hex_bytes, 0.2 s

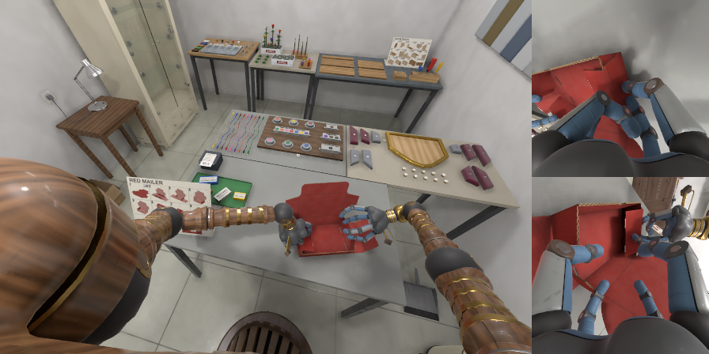R 388 908 451, -87 48 -1, -35 -62 70, 88, tips 0 -53 179, 55 0 179, 0 55 179, -50 3 178. L 157 966 406, 33 95 1, -80 28 -53, 50, tips 0 18 179, -26 0 113, 4 -52 177, -27 0 179. Base. Camera 1030, 0 77 64, 100 0 0

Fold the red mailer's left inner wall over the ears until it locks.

7F87E380E82D7CB7ECBB380091B7BD68E8007A480068E7A496480279C8087FA7FA800800800BEC800800800800800800800800800800800800800800800
